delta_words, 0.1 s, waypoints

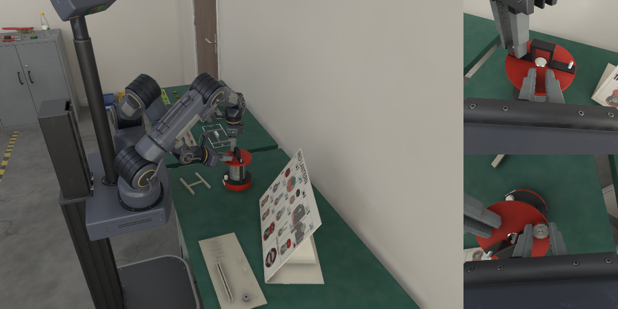R -1 823 1371, -1 100 0, 9 0 100, 23. L -24 829 1296, 76 41 50, 55 -1 -83, 14. Base. Camera 983, -1 53 85, 100 1 0

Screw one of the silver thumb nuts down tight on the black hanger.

R right 0 cw 3 close 8 L left 1 down 5 tipnear 1 tipleft 1 B500500500
